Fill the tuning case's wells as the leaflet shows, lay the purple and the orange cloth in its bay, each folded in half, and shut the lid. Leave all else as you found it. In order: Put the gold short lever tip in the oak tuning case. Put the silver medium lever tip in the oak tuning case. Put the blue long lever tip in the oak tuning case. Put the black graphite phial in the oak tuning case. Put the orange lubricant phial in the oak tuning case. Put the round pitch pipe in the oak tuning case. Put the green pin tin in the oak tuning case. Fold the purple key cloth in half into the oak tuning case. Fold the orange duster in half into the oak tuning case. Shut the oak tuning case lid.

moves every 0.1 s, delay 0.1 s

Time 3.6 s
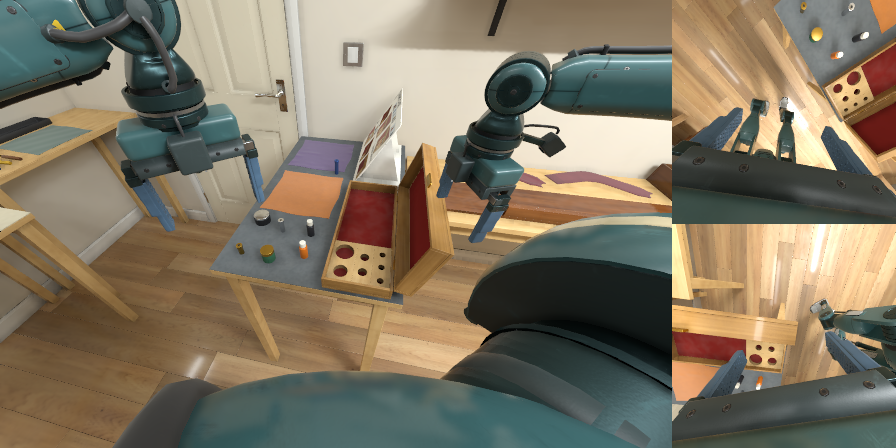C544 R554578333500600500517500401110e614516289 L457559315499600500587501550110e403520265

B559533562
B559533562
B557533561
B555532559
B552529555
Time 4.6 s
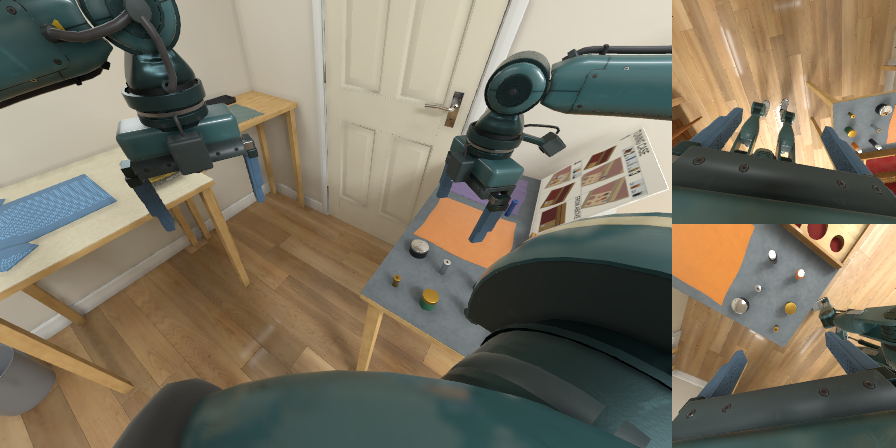C544 R554578333500600500517499401110e615516289 L458559315500600500587500550110e404520265

B510504510
hold
B502502496
B506504491
B510506486
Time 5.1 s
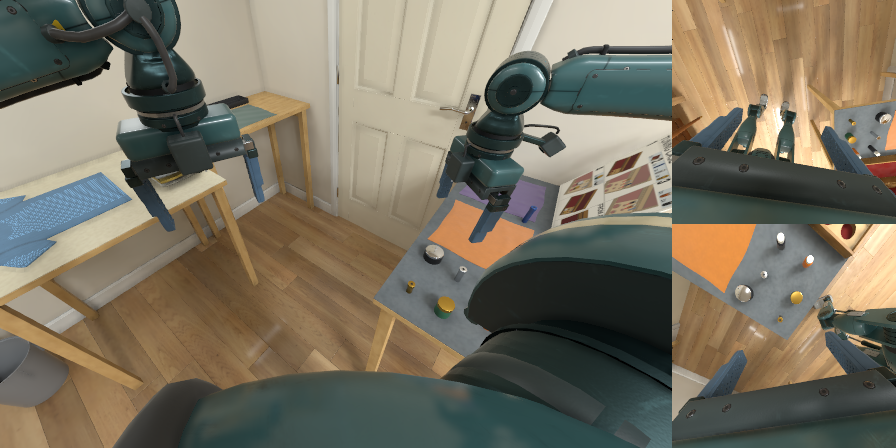C544 R554578333500600500517500401110e614516289 L457559315499600500587501550110e403520265

B514508482
B517510477
B520511473
B522512468
B525514464
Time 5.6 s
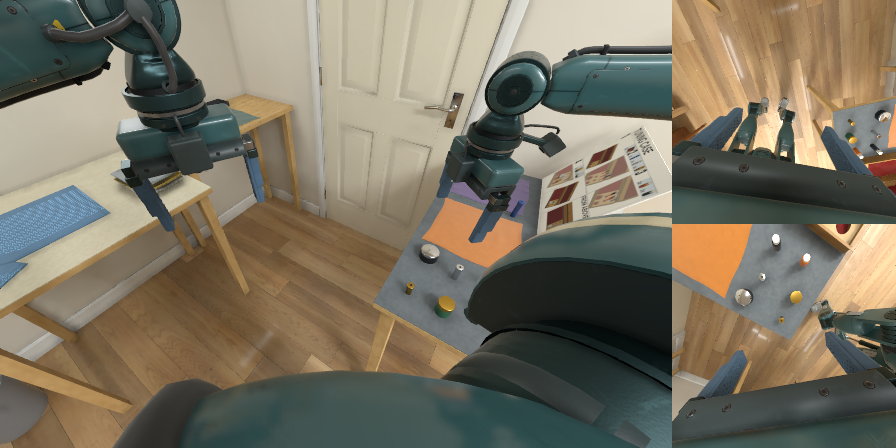C544 R554578333500600500517500401110e615516289 L457559315499600500587501550110e403520265

B529516460
B532518456
B535519451
B537520448
B540521444
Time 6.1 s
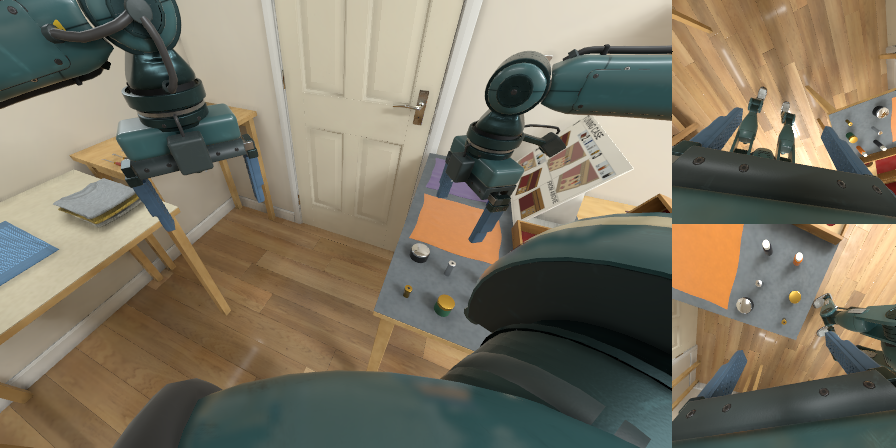C544 R554578333500600500517500401110e615516289 L457559315499600500587501550110e403520265

B543523440
B545524437
B547525435
B550526431
B552526428
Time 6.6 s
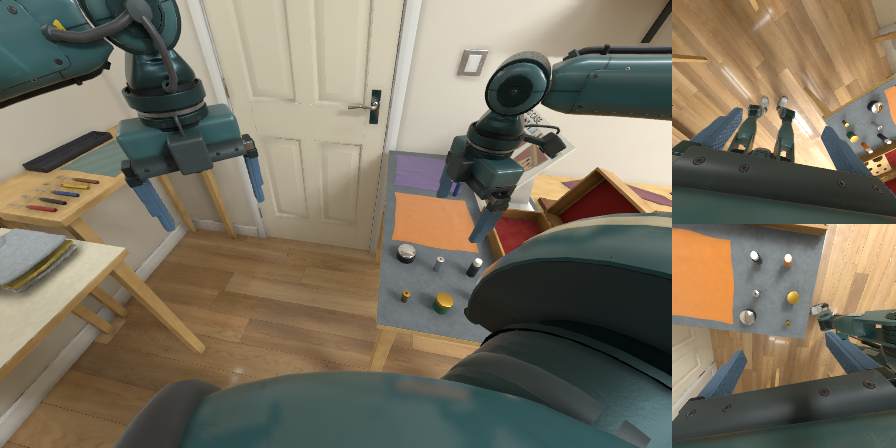C544 R554578333500600500517500401110e615516289 L457559315499600500587501550110e403520265

B553527426
B555528424
B557529422
B558530420
B559530418
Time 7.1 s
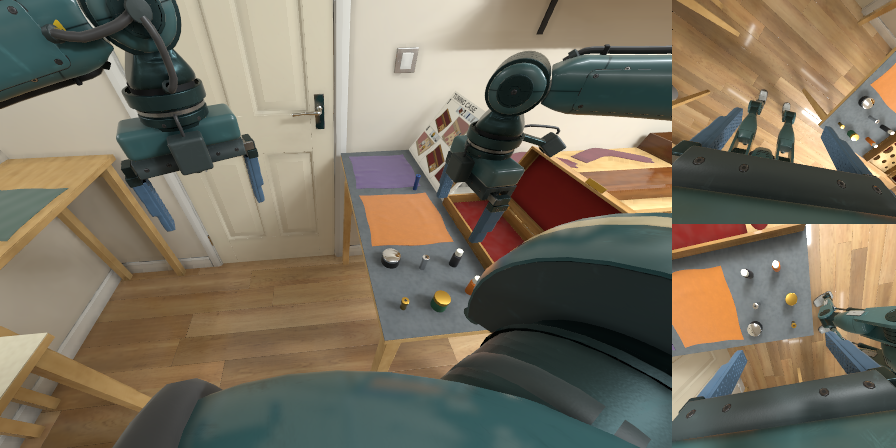C544 R554578333500600500517500401110e615516289 L457559315499600500587501550110e404520265

B560530417
B561530416
B562531415
B562531415
B562531414
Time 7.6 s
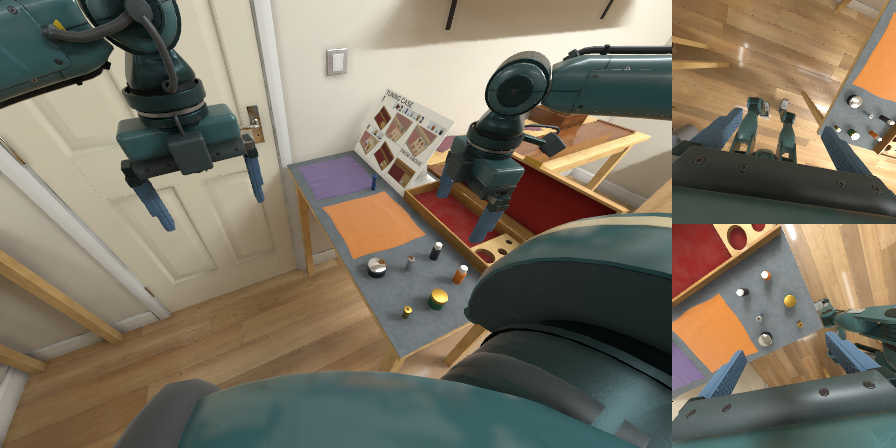C544 R554578333500600500517500401110e615516289 L458559315499600500587501550110e404520265

B562531414
B562531414
B562531415
B562531415
B561531416
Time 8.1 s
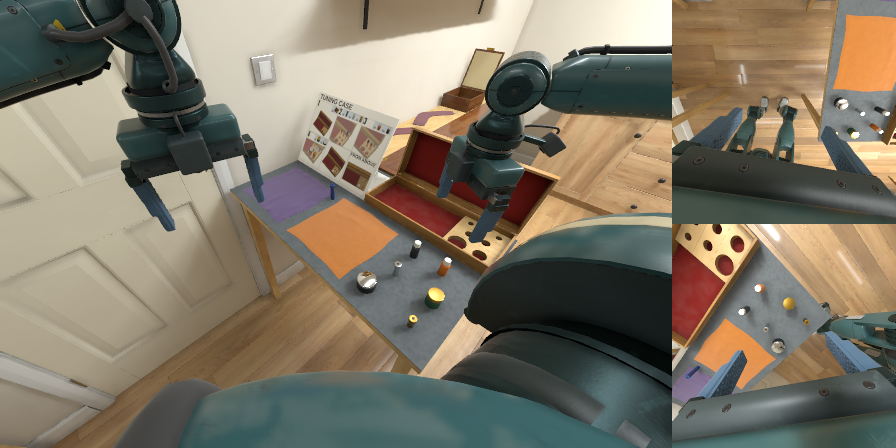C544 R554578333500600500517500401110e615516289 L458559315499600500587501550110e404520265

B560531417
B558530419
B557529421
B556528422
B555528424
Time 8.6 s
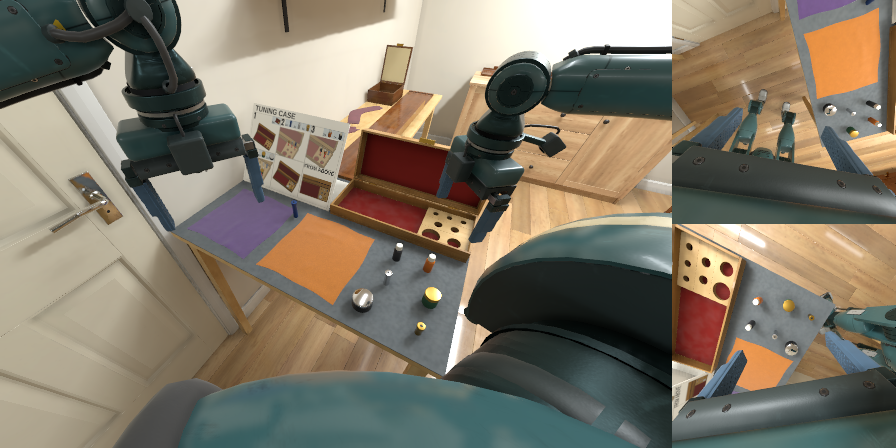C544 R554578333500600500517500401110e615516289 L458559315499600500587501550110e404520265

B553527427
B551527429
B549526432
B546524435
B544523439
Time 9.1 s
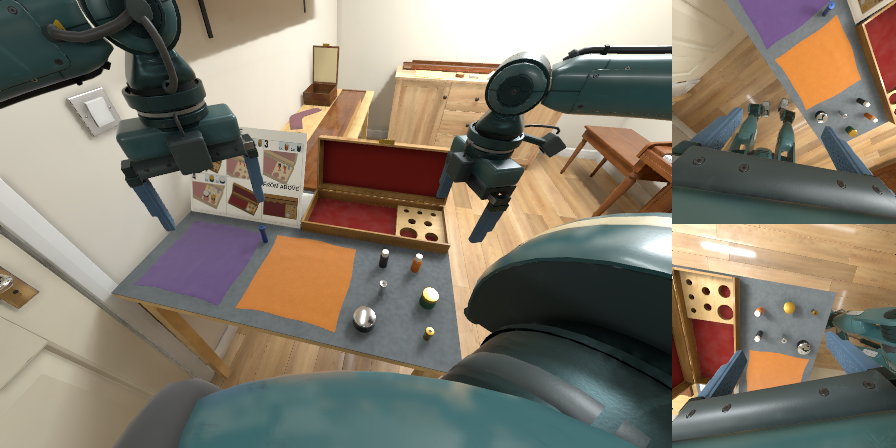C544 R554578333500600500517500401110e615516289 L458559315500600500587500550110e404520265

B542522442
B539521445
B536520449
B533519453
B531517457
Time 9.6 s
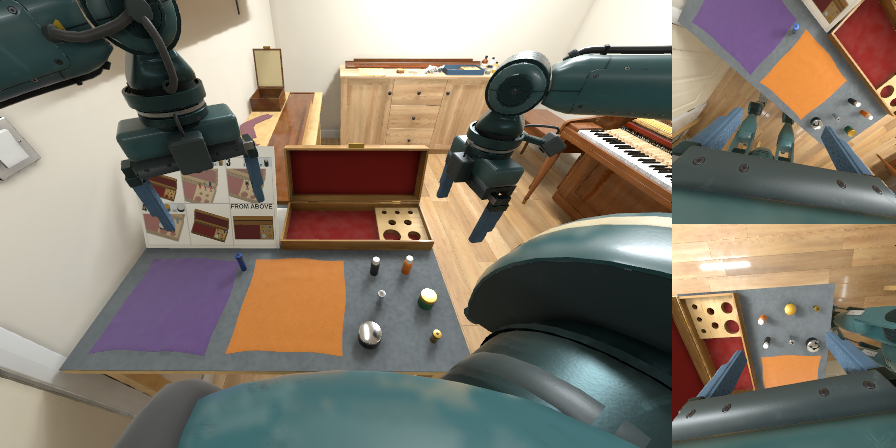C544 R554578333500600500517500401110e615516289 L457559315499600500587501550110e404520265

B528515461
B525514465
B521512470
B518510474
B515509479
